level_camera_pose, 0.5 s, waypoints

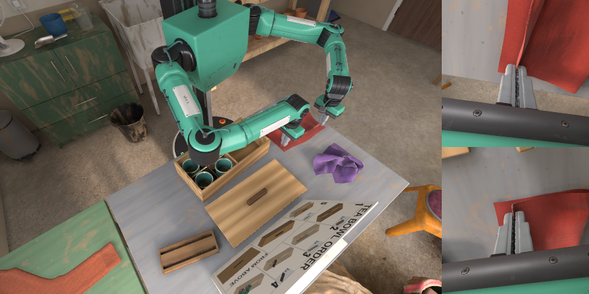R 254 772 603, -1 100 0, -57 0 82, 2. L 445 773 719, 1 100 -1, -61 1 80, 2. Base. Camera 800, -2 80 60, 100 3 0
R563693401499600500443500582002 L611693430501600499439501580002 B500500500

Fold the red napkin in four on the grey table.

R565695398500600500443500582000 L612695427502600500440501580000
